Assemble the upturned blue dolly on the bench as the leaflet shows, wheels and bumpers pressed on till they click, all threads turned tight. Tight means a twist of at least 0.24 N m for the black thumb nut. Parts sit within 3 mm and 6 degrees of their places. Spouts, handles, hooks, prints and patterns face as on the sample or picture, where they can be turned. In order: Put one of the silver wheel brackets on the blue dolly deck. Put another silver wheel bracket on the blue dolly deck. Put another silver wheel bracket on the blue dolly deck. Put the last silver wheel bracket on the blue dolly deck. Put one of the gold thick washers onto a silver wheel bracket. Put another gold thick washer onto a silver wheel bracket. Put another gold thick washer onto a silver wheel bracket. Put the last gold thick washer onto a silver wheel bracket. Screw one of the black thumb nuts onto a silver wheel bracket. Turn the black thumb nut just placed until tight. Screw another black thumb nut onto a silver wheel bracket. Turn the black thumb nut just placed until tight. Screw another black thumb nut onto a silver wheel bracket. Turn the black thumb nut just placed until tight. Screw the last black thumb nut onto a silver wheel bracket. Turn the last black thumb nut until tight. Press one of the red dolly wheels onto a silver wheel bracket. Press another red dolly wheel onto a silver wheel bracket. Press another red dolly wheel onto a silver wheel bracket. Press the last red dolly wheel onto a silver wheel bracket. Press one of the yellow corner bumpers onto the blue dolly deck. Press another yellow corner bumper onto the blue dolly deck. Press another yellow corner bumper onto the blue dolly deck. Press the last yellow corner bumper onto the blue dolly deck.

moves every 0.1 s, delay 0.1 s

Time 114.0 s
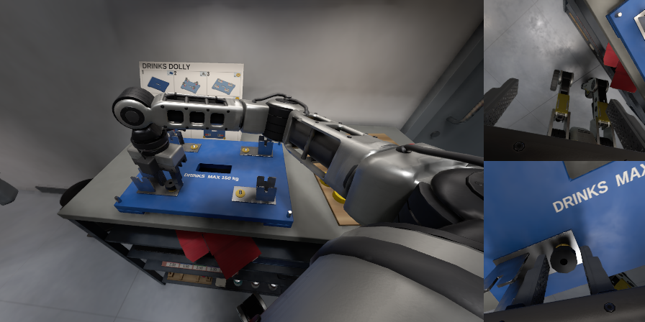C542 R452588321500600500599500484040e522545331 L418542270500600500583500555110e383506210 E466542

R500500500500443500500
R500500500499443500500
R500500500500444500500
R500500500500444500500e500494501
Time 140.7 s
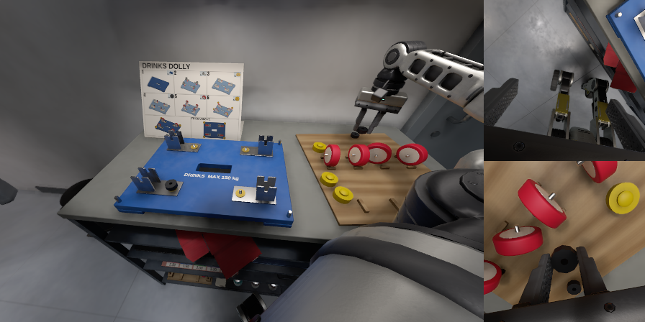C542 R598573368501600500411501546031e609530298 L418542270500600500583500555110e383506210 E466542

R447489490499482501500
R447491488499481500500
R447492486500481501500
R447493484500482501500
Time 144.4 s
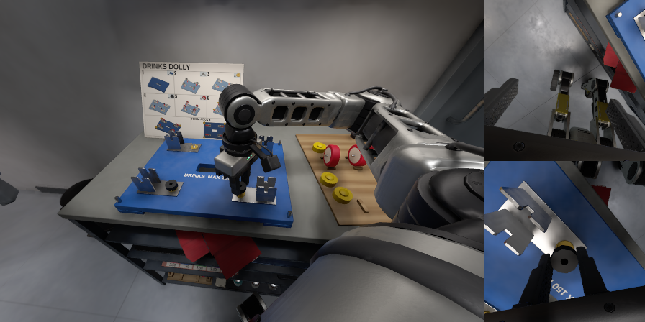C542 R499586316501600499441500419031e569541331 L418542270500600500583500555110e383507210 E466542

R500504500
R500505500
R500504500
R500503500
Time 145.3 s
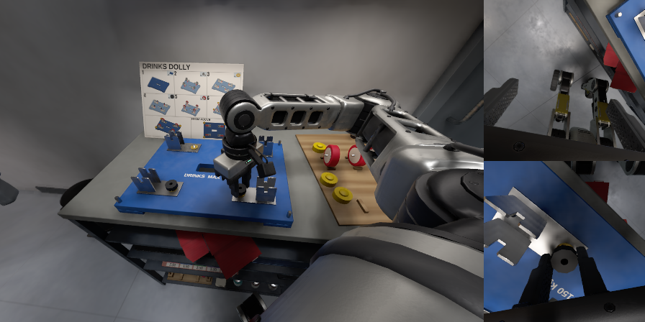C542 R499588316500600499419500441031e569542331 L418542270500600500583500555110e383507210 E466542

R500501501501557500500
R500501501501557500500
R500501501501556500500
R500501501500556500500
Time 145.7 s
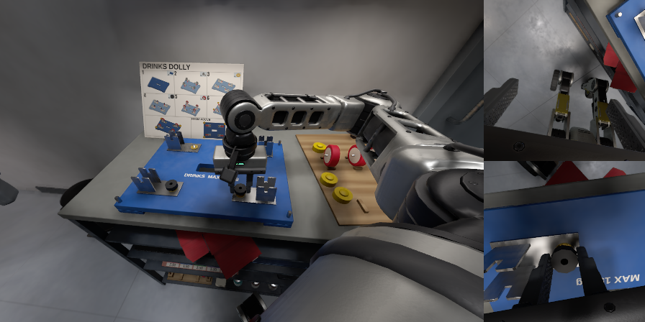C542 R499588316500600499402500520031e569542331 L418542270500600500583500555110e383507210 E466542

R501501501500557500500e499499499
R501501501501557499500
R501501501500556499500
R501501501500556499500
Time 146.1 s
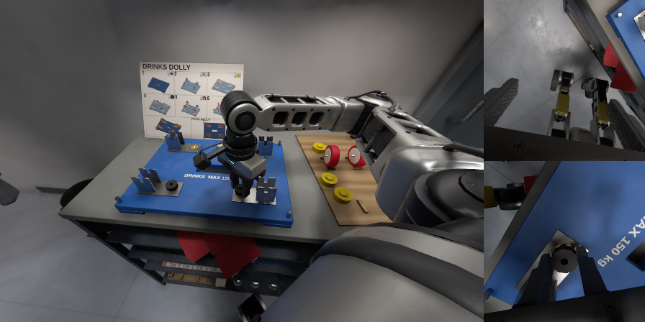C542 R499588316500600500448500585031e569543331 L418542270500600500583500555110e383507210 E466542

R501501501500556499500
R501501501500556499500e499500500
R501501500500557499500
R501501500500557499500
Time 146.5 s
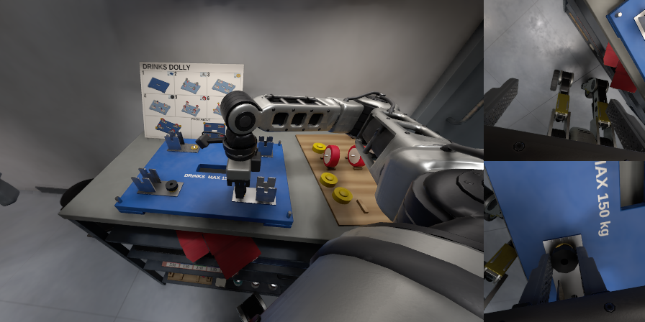C542 R499588316500600500517500599031e569543331 L418543270500600500583500555110e383507210 E466542

R501501500500556499500
R501501500500556500500e500500500
R501501500500556500500
R501501500499556499500
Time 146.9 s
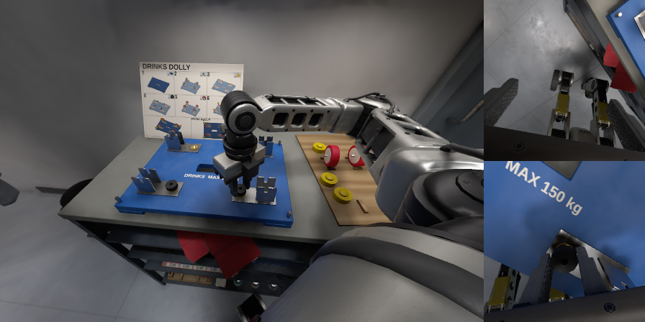C542 R499588316500600500584500554031e569543331 L418542270500600500583500555110e383506210 E466542

R501501500499556500500
R501501500500556500500e502498500
R501501499500556499500
R501501499500556500500
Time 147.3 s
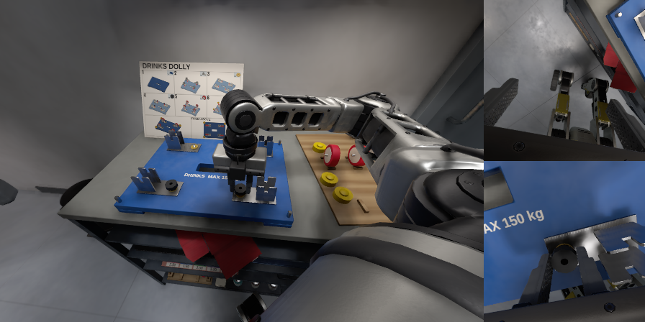C542 R499587316500600500594500465031e569543331 L418542270500600500583500555110e383506210 E466542

R501501499500553500510
R501501500500534499500
R500501500
R499500500
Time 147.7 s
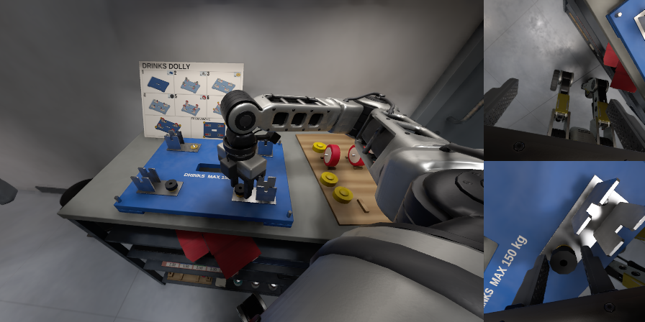C542 R499588316501600500565500424041e569544331 L418542270500600500583500555110e383506210 E466542

R499500500500496501500
R500500500500477501500
R500500500500456500500
R500500500500445500500
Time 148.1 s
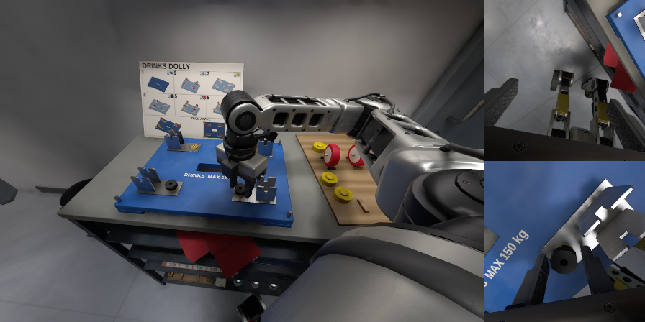C542 R499588316500600500581500441041e569544330 L418542270500600500583500555110e383506210 E466542

R500500500500443500500e500496500
R500500500500443500500
R500499500500444500500
R500500500500444500500
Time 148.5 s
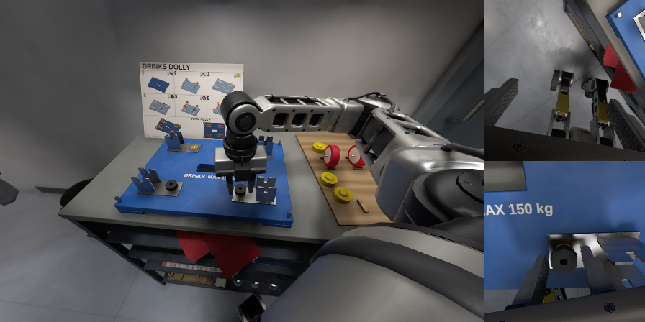C542 R499588316500600500598500519041e569543331 L418542270500600500583500555110e383507210 E466542

R500500500500443500500
R500500501500443500500
R500500501500443500500
R500500500500443500500e501495501
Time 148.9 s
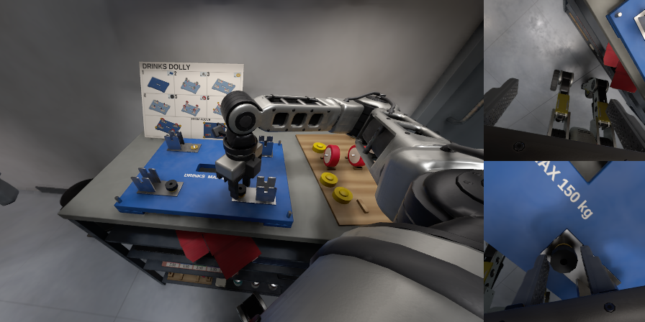C542 R499588316500600500543500591041e569544330 L418542270500600500583500555110e383507210 E466542

R500500500500443500500
R500500500500444500500
R500500500500444500500
R500500500500443500500
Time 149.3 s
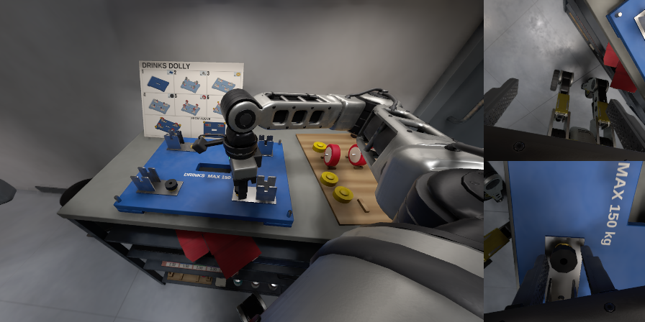C542 R499587316500600500472500596041e569542331 L418541270500600500583500555110e383506210 E466542

R500500500500443500500
R500500500500443500500
R500500500500443500500
R500500500500443500500e499497500
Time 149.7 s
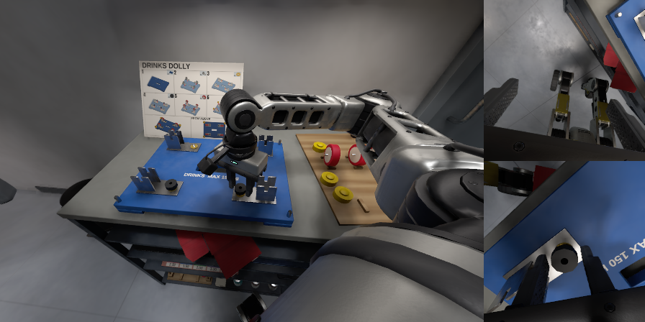C542 R499587316500600500406500534041e569542331 L418542270500600500583500555110e383506210 E466542

R500500500500444500500
R500500500500444501500
R500501500500443501500
R500500500500443500500
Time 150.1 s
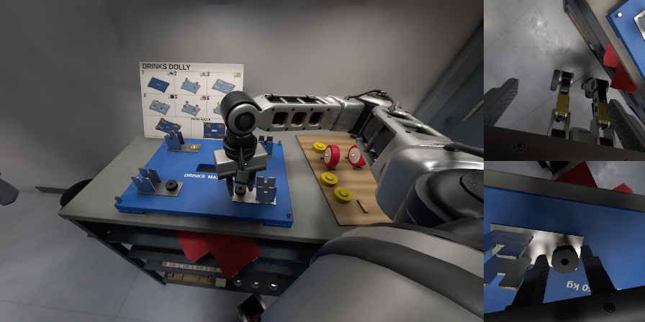C542 R499588316500600500412500453041e569542331 L418542270500600500583500555110e383507210 E466542

R500500500500443500500
R500500500500443500500e499497500
R500500500500447500500
R500499500500467500500
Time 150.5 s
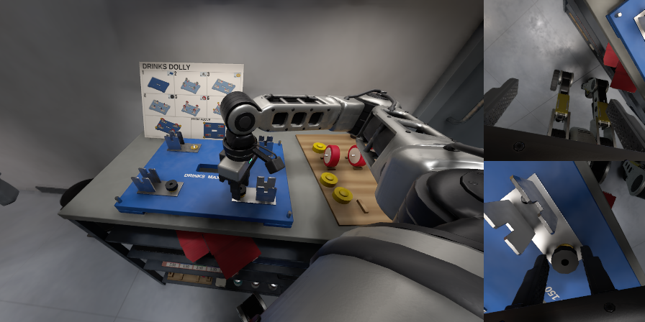C542 R499588316500600500465500406041e569542331 L418542270500600500583500555110e383507210 E466542

R500500499500488500500
R500500500500498500500
R500500500500500500460
hold
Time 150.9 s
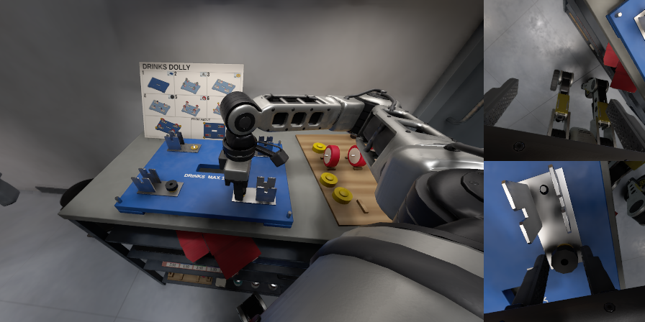C542 R499588316500600500484500401041e569542331 L418543270500600500583500555110e383507210 E466542

hold
hold
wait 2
R500500500500523500500
R500500500500546500500
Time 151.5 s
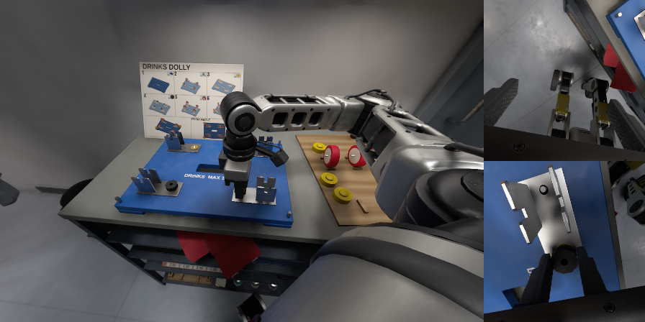C542 R499588316500600500472500404030e569542331 L418543270500600500583500555110e383507210 E466542

R500500500500556500500
R500500500500557500500e500499500
R500500500500557500500
R500500501500557500500
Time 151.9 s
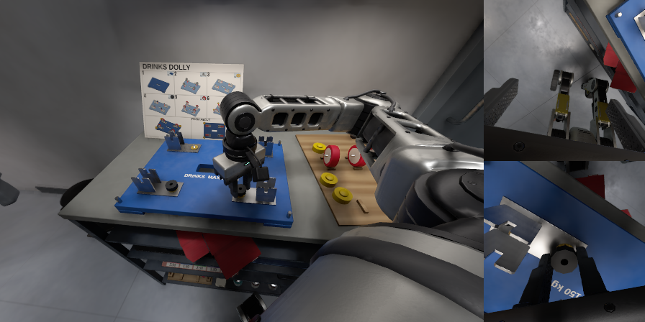C542 R499588316500600500410500455030e569542331 L418543270500600500583500555110e383507210 E466542

R500500501500557500500
R500500501500557500500
R500500501500556500500e499499500
R500500501500556500500
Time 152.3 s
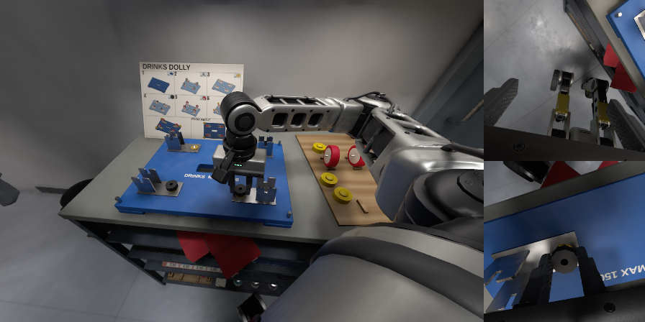C542 R499588316500600500407500536030e569543331 L418542270500600500583500555110e383507210 E466542

R501500501500557500500
R501500501500557500500
R501500501500557499500e499500500
R501500501500557499500
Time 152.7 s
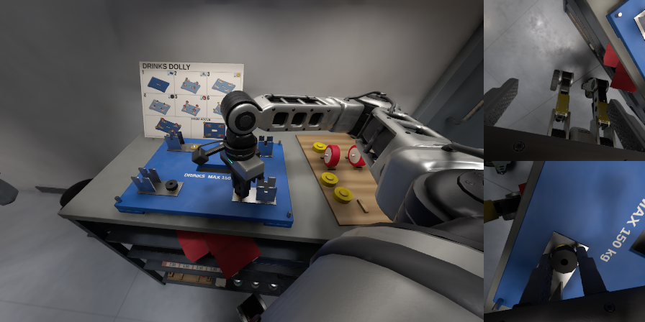C542 R499588316500600499464500593030e569543331 L418542270500600500583500555110e383507210 E466542

R501500501500557499500
R501500501500557499500
R501500500500557499500e501498501
R501500500500557499500
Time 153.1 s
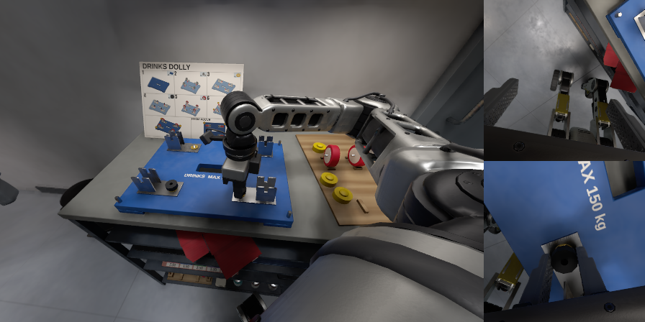C542 R499588316500600500535500594030e569544331 L418542270500600500583500555110e383507210 E466542

R501500500500557499500
R501500500500557500500
R501501500500557500500
R501501500500557499500
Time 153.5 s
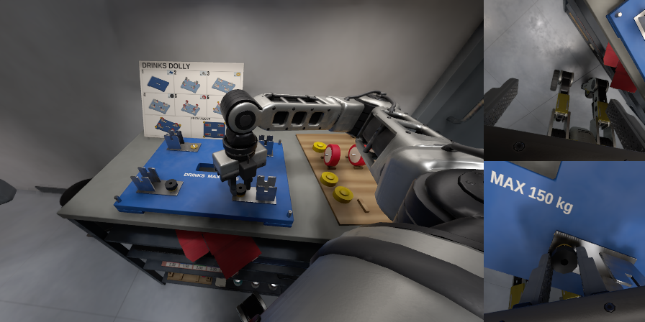C542 R499588316500600500593500537030e569543331 L418542270500600500583500555110e383506210 E466542

R501501500500557499500
R501501500500557500500e500500499
R501501500500556500500
R501501500500553499510
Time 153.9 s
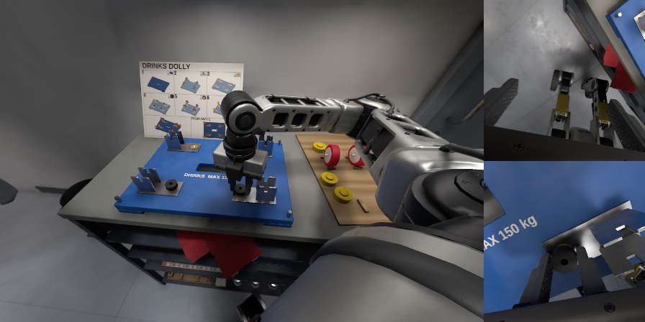C542 R499588316500600500585500447030e569544330 L418542270500600500583500555110e383507210 E466542

R501501500500534499500
R500500500500513500500
hold
R499499500500496500500
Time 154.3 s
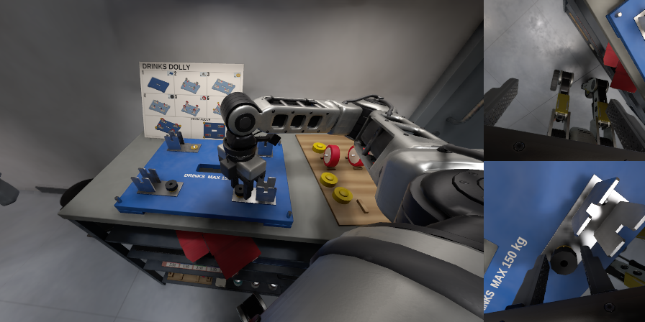C542 R499589316500600500565500424040e569545330 L418542270500600500583500555110e383507210 E466542

R499500500500476500500
R500500500500456500500e502496501
R500500500500445501500
R500500500499443500500
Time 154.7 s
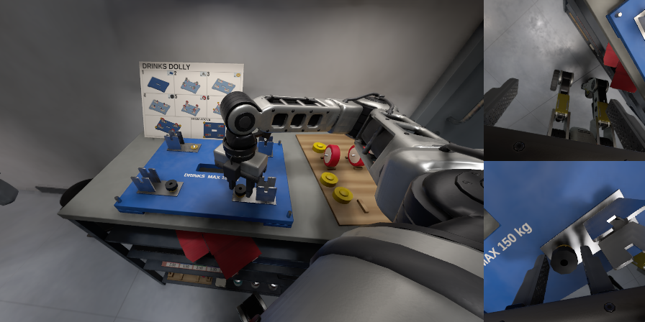C542 R499588316500600500595500468040e569543331 L418542270500600500583500555110e383506210 E466542

R500500500500443500500
R500500500500444500500
R500500500500444500500
R500500500500443500500
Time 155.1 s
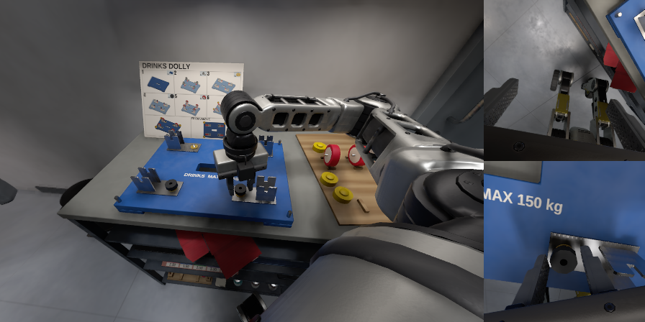C542 R499588316500600500588500548040e569544331 L418542270500600500583500555110e383506210 E466542

R500500500500443500500e500497500
R500500500500443500500
R500500500500443500500
R500501500500443500500
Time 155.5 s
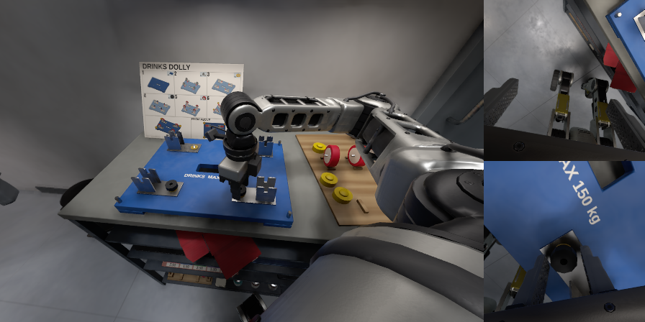C542 R499588316500600500533500594040e569543331 L418542270500600500583500555110e383507210 E466542

R500500500500444500500
R500500500500444500500e501495501
R500500500500443500500
R500500500500443500500
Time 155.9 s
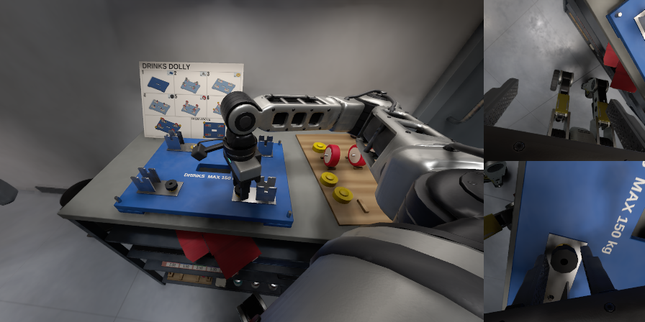C542 R499588316500600500444500583040e569541331 L418542270500600500583500555110e383506210 E466542

R500500500500443500500
R500500500500443500500
R500500500500443500500
R500500500500444500500
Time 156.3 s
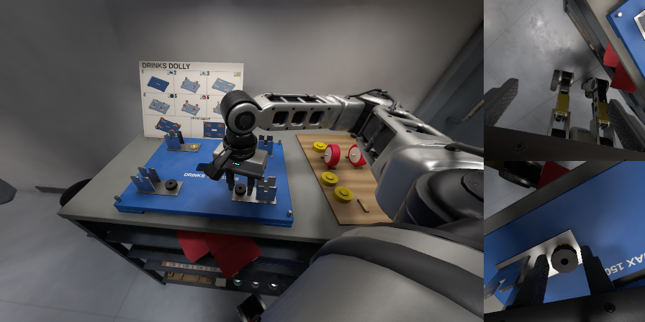C542 R499588316500600500401500513040e569542331 L418542270500600500583500555110e383506210 E466542

R500500500500444500500
R500500500500443500500e500497500
R500500500500443500500
R500500500500443500500
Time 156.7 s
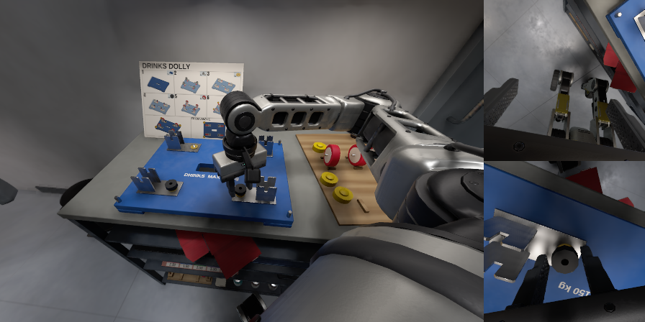C542 R499588316500600500423500436040e569542331 L418542270500600500583500555110e383507210 E466542

R500500500499443500500
R500500500499447500500
R500500500500467501500
R500500500500487501500
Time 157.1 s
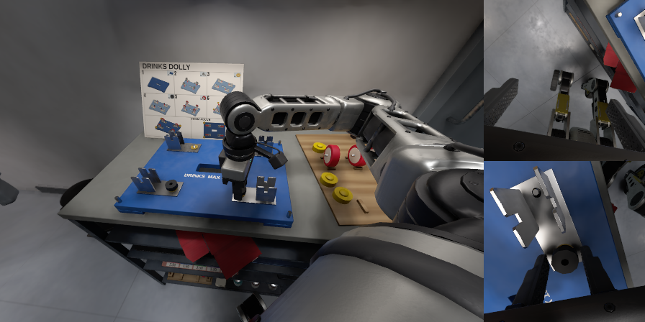C542 R499588316501600500480500402040e569542331 L418542270500600500583500555110e383507210 E466542

R500500500500498500500
R500500500500501500460
hold
R500500500500500500500
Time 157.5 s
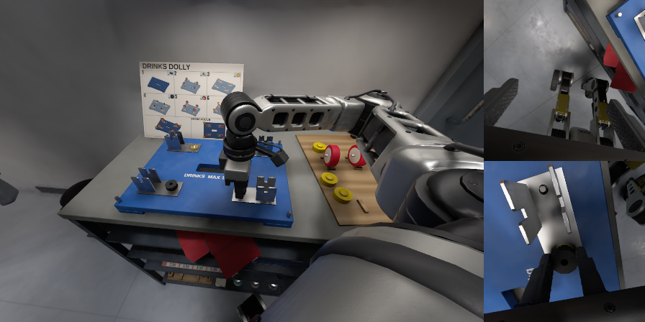C542 R499588316500600500484500401029e569542331 L418542270500600500583500555110e383507210 E466542

hold
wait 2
R500500500500523500500
R500500500500546500500e499498500
R500500500500556500500
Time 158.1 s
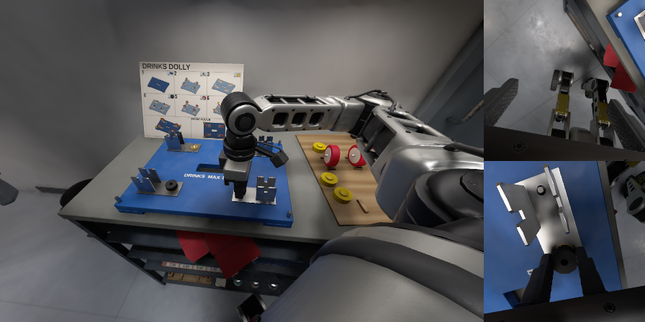C542 R499588316500600500472500404029e569542331 L418542270500600500583500555110e383507210 E466542

R500500500500557500500
R500500500500557499500
R500500501500557499500
R500500501500557500500e500498500
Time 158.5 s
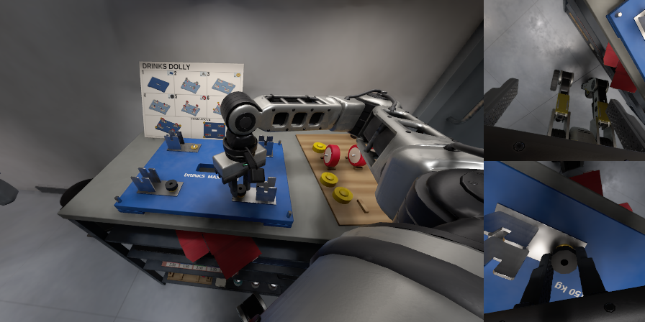C542 R499588316500600500406500465029e569543331 L418542270500600500583500555110e383507210 E466542

R500500501500557499500
R500500501500557499500
R500500501500557499500
R501500501500557499500
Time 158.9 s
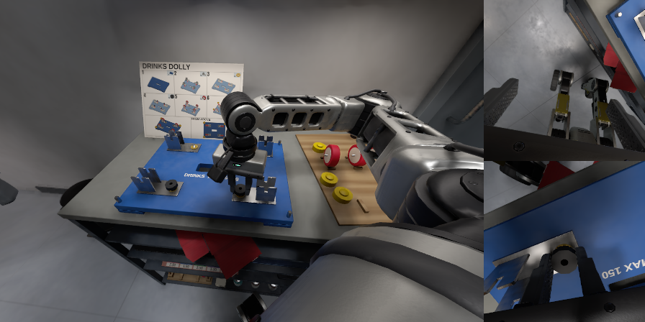C542 R499588316500600500407500536029e569542331 L418542270500600500583500555110e383507210 E466542

R501500501500557500500
R501500501500557500500e501497500
R501500501500557499500
R501500501499557499500
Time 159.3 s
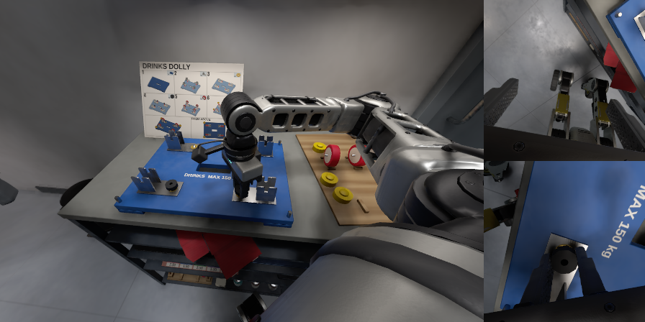C542 R499588316500600500474500597029e569542331 L418542270500600500583500555110e383506210 E466542

R501500501500557500500
R501500501500557500500
R501500500500557500500
R501500500500557500500
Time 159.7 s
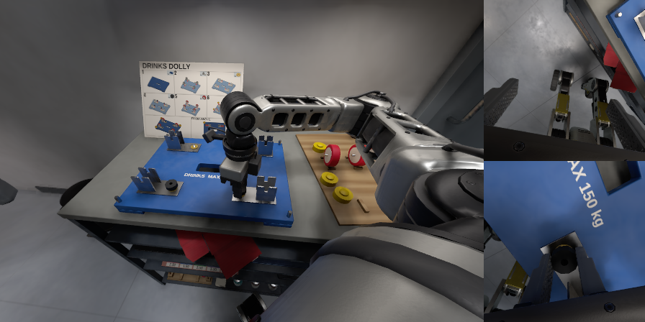C542 R499588316500600500545500589029e569543331 L418542270500600500583500555110e383506210 E466542

R501500500500556500500
R501500500500556500500e502498500
R501500500500557500500
R501500500500557500500
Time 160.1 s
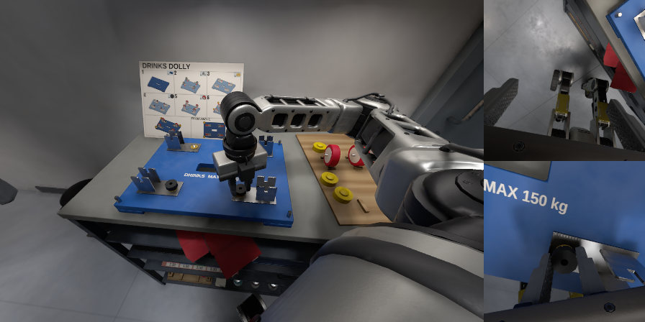C542 R499588316500600500598500517029e569543331 L418542270500600500583500555110e383506210 E466542

R501500500500557500500
R501500500500557500500
R501500500500553500511
R501500500500534500500
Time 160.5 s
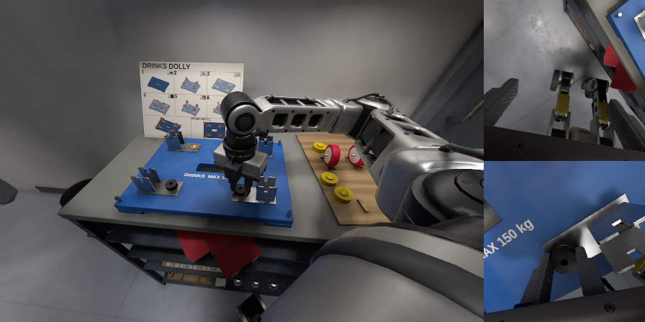C542 R499588316500600500579500439029e569544330 L418542270500600500583500555110e383506210 E466542

R500500500
R499500500500502500500
R499500500500496500500
R500500500500476500500
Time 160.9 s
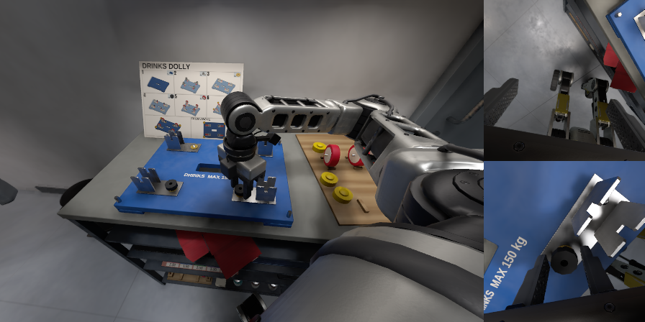C542 R499588316500600500565500424040e569545330 L418542270500600500583500555110e383506210 E466542

R500500500500456500500e500497500
R500500500500446500500
R500500500500444500500
R501500500500443500500
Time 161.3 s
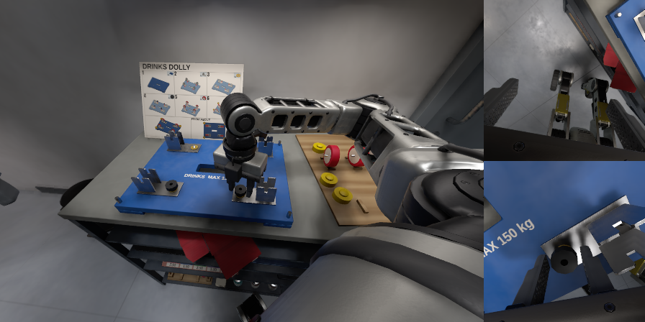C542 R499589316500600500595500468040e569545330 L418542270500600500583500555110e383507210 E466542

R500500500500443500500
R500500500500443500500e501495501
R500500500500443500500
R500499500500443500500
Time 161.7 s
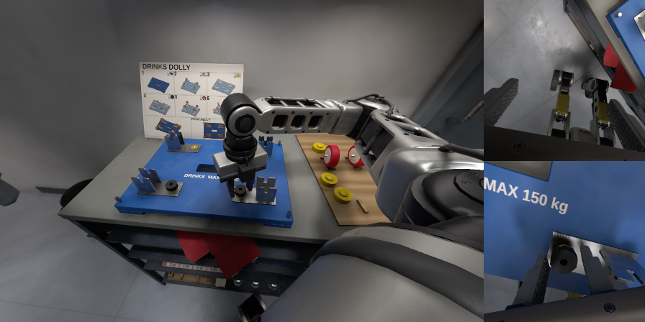C542 R499588316500600500582500557040e569543331 L418542270500600500583500555110e383507210 E466542

R500500500499443500500
R500500500500443500500
R500500500500444500500
R500500500500444500500
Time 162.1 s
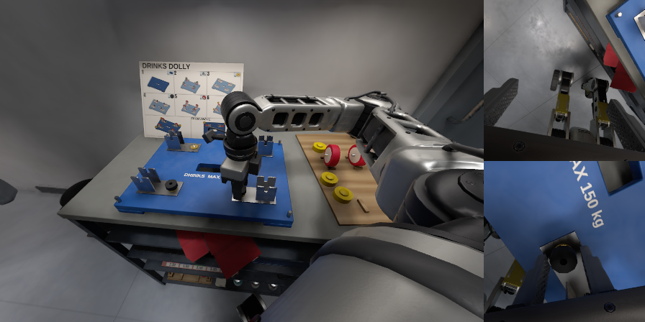C542 R499588316500600500513500599040e569543331 L418542270500600500583500555110e383506210 E466542

R500500500500443500500
R500500500500443500500e499497500
R500500500500443500500
R500500500500443500500
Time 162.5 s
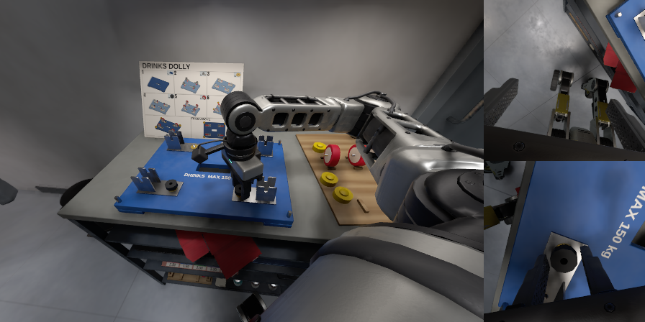C542 R499589316500600500444500583040e569543331 L418542270500600500583500555110e383507210 E466542

R500501500500443500500
R500500500500444500500
R500500500500444500500
R500500500500443500500e502495501
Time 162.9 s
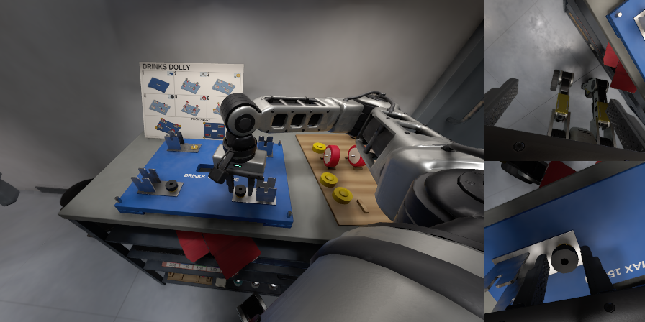C542 R499589316500600500400500504040e569543331 L418543270500600500583500555110e383507210 E466542

R500500500500443501500
R500499500500443500500
R500500500500443500500
R500500500500443500500
